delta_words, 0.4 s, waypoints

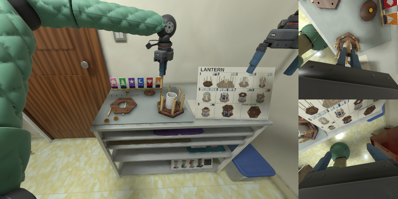R 430 126 349, 0 100 0, 99 0 -16, 110. L 74 208 535, 0 100 0, 61 0 79, 14. Base. Camera 447, 0 59 81, 100 0 0

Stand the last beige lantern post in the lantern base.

R right 0 L down 10 close 5 B500500500
